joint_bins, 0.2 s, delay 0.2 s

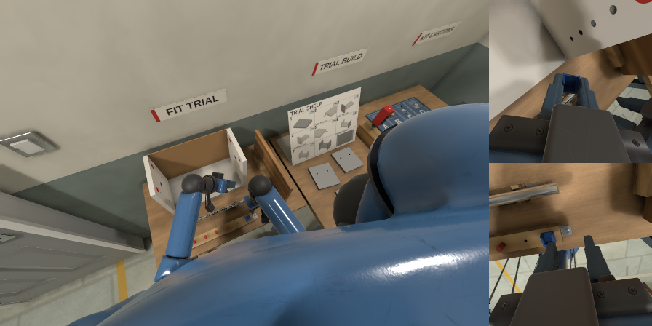R joints -12 -21 121 0 -102 11, 292 -171 90, -3 0 -100, 1 -100 0, 40. L joints -31 1 101 26 -75 -12, 424 -100 132, 15 -58 -80, -69 -64 34, 24. Torso joints 801. Base. Camera 92 -27 891, 46 -20 -87, -40 -92 0

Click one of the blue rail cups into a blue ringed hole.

122 132 122 130 123 134 109 137 136 112 153 136 88 0 128 128 128 128
